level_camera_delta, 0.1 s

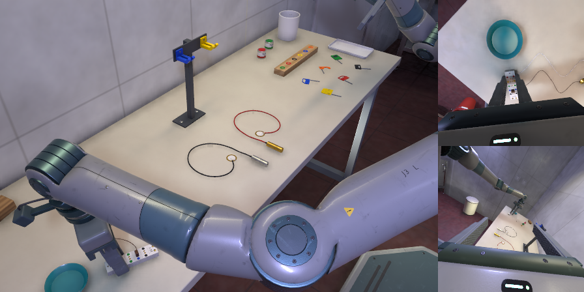R 304 358 984, -57 22 -79, -80 -38 47, 128. L -188 640 436, 16 98 8, -44 0 90, 24. Camera 654, 0 63 77, 100 0 0

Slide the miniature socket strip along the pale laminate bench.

R490506490501501498460 L506491507500499500476
